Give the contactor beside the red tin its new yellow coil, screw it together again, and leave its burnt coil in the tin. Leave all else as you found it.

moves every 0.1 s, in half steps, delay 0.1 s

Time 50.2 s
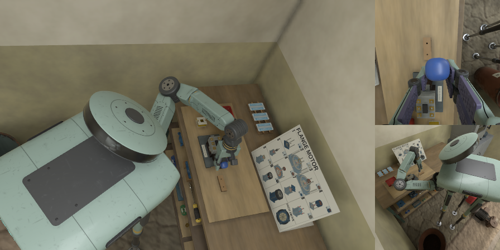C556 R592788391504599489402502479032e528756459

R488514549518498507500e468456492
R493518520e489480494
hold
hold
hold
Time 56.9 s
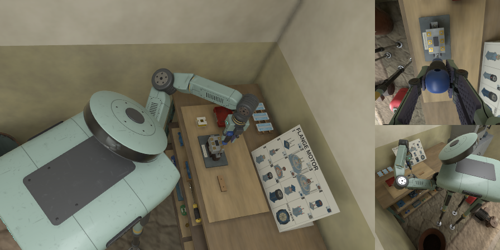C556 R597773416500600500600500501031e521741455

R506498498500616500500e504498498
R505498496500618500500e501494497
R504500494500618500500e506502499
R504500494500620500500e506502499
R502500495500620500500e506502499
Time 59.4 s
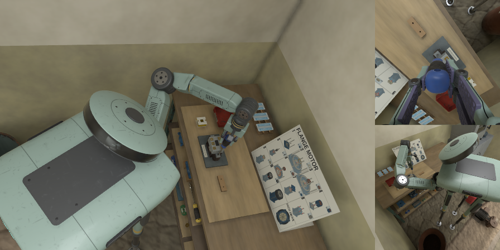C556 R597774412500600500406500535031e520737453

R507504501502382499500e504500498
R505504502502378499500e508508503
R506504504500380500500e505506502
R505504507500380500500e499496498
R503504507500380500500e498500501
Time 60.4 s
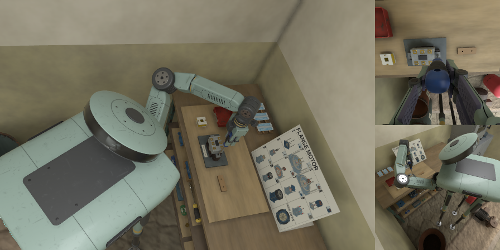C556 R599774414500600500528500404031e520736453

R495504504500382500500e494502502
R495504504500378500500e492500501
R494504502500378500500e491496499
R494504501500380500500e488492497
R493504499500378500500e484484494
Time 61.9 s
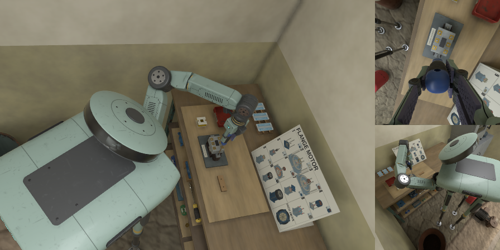C556 R596773415500600500587500550031e516733452

R507500501500614500500e539560525
R506500499501618502500
R507500497501618502500e525526507
R507500497500618500500e508502499
R505500496500616500500e504502500
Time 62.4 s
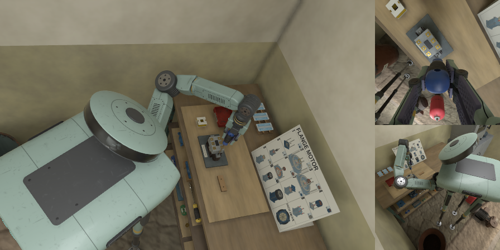C556 R598773415500600500586500448031e524744456

R504498494500620500500e502498499
R504500494500620500500e501494497
R502500495500616500500e507506501
R499500494500618500500e505506502
R499500492500620500500e499496498
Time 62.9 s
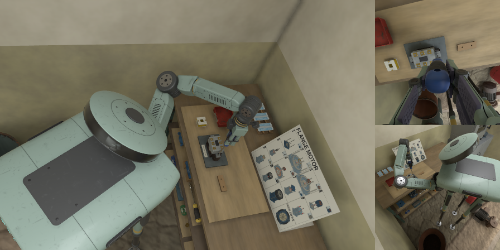C556 R599773414500600500491500400031e526744456

R497498493500618500500e500500500
R496498495500620500500e500502500
R495500498500618500500e496496500
R495500498501618502500e496500502
R492500497501620502500e499504503
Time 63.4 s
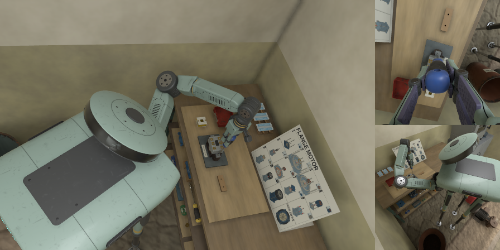C556 R598773413500600500407501463031e525744456

R493500499500620500500e494500501
R494500502498620501500e492500501
R494500502499618503500e497506503
R495502504501618502500e494502502
R495504504500612500500e487492499
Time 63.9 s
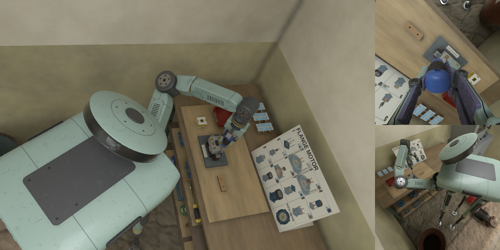C556 R596773413500600500426500567031e524745456

R497506503500570500500e485490500
R498510501500518500500
R501508497500456500500
R503504497502406499500e486468487
R505504496500384500500
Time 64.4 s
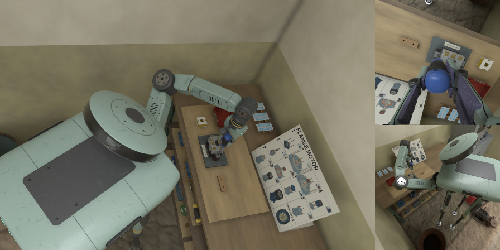C556 R596774413500600500440500580031e521742456

R507504497500378500500e490470487
R508504499500380500500e505494496
R507504501500378500500e506498498
R508504503500378500500e504500500
R506504504502378499500e505504502
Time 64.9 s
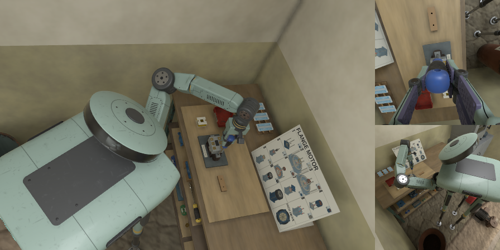C556 R598774412500600500402500482031e520736453

R506504504502378499500e507506501
R504504505500380500500e500500500
R503504507500380500500e497496499
R501504508500380500500e498502501
R501504506500380500500e498502501
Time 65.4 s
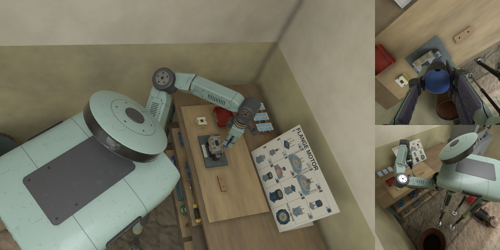C556 R599774414500600500474500403031e521736453

R499504507500380500500e495496498
R499504507500380500500e496500502
R496504506500378500500e497504503
R495504504500378500500e494498501
R494504502500378500500e491498499
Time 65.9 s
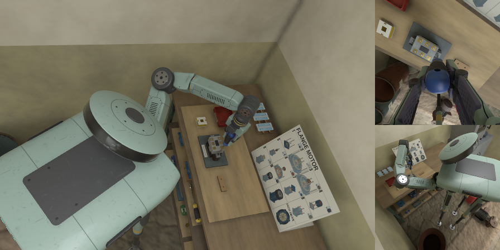C556 R598774415500600500567500426031e520736453

R494504502500380500500e494504502
R494504501500382500500e491496499
R494504501500380500500e486484493
R495504498500388500500e490492496
R497504499500428500500
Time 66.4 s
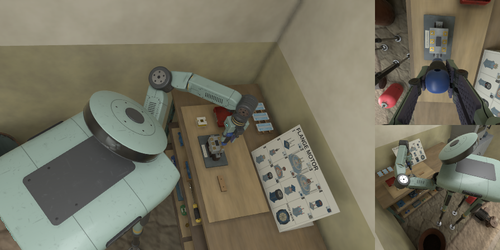C556 R596774415500600500593500537031e517734453

R500504500500472500500
hold
R500504500
R500502500
R500496500
R500490500500508500500
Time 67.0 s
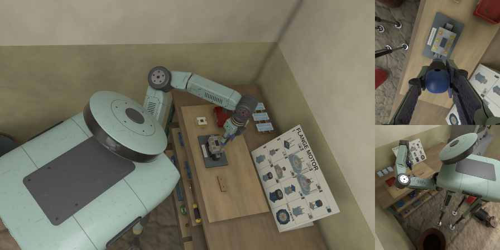C556 R596774415500600500583500556031e516733452

R503490501500550500500e519526514
R505496502500594500500e534550523
R508500503500616500500
R507500501501620502500
R506500498503618501500e524522505
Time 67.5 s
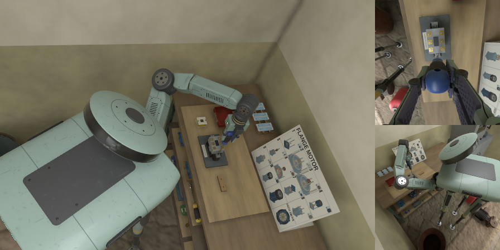C556 R597773416500600500600500501031e521742456

R507500495500618500500e507496497
R505500496500618500500e503494497
R505500496500620500500e506502499
R504500494500620500500e504498498
R501498493500616500500e501494497
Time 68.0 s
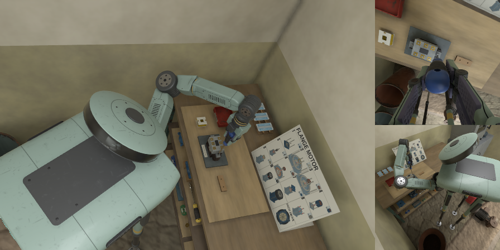C556 R599773415500600501545501411031e525744456

R499498494500616500500e502500499
R499500494500618500500e502500499
R498500494500620500500e503504501
R496500495500618500500e503508503
R494500496500618500500e498500501
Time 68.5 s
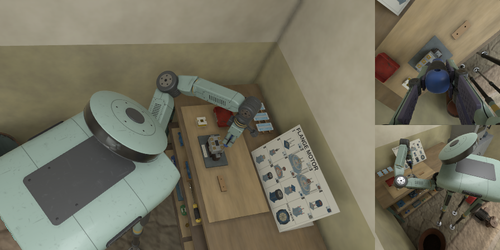C556 R599773413500600501440501420031e526744456

R494500496501620502500e496496500
R495500498501616502500e493492499
R493500499499618503500e496498500
R492498501498620501500e492500501
R494500502500620500500e492500501
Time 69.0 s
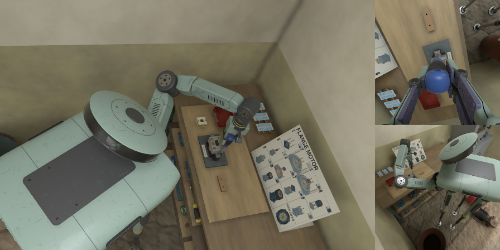C556 R597773412500600500402500518031e525744456

R495502504500620500500e497506503
R495504504500610500500e494504502
R497508503500568500500
R498510501500516500500
R501506497500456500500e486474493
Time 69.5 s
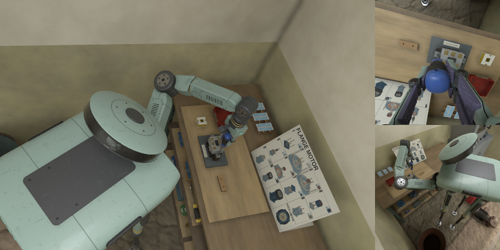C556 R596774413500600500458500591031e523745457

R505504496500406500500e481458486
R507504495500386500500
R507504497500380500500e489470485
R506504499500378500500e496482491
R507504501500380500500e503496497
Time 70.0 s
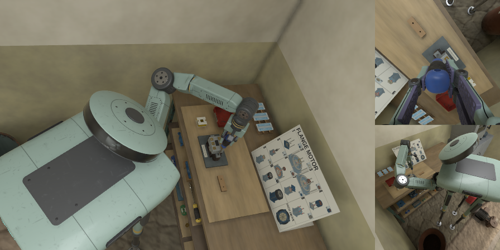C556 R597774412500600500406500535031e520737453

R508504503500380500500e507506501
R506504504502380499500e507506501
R506504504502380499500e502496499
R505504507502380499500e500498500
R503504507500382500500e503508503
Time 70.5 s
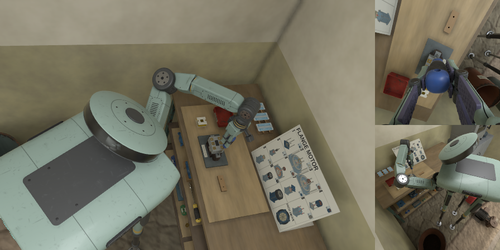C556 R598774413500600500427500432031e521736453

R501504508500380500500e502510504
R499504507500378500500e496500500
R499504507500382500500e494498501
R499504507500378500500e497504503
R496504506501380502500e496500502
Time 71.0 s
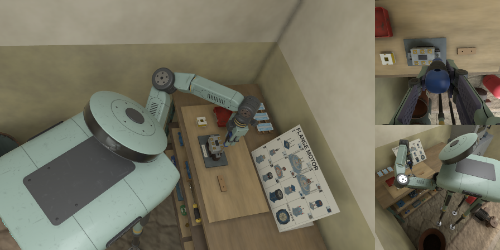C556 R599774414501600500529500404031e520736453

R495504504500380500500e493496499
R493504503500380500500e494502502
R494504502500378500500e494502502
R494504502500382500500e490494498
R494504501500382500500e486484493
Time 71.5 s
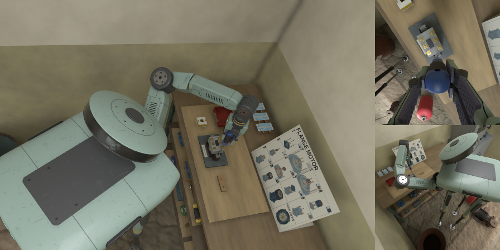C556 R597774416500600500599500485031e518736453

R495504498500388500500
R497504497500430500500
R499504498500474500500e496494495
hold
hold
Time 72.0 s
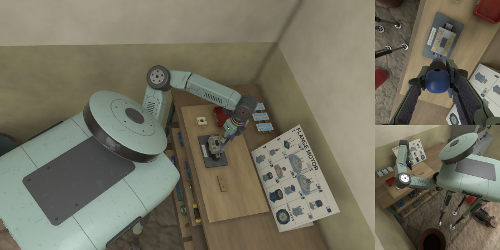C556 R596774415500600500583499556031e515731451

R500496500500500500500e504506505
R501490502500508500500e510516509
R503490503500550500500e522532517
R505496502500594500500e534550523
R507500501500616500500
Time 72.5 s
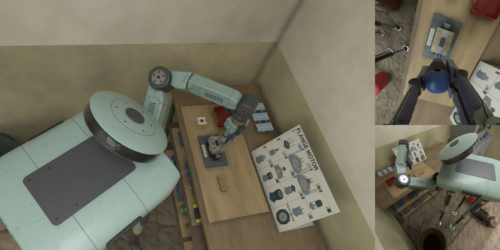C556 R596773415500600500590500543031e517735453

R506500499501618502500
R506500498503616501500e522522506
R507500497500616500500e511506500
R505500496500620500500e503496497
R504500494500618500500e501494497
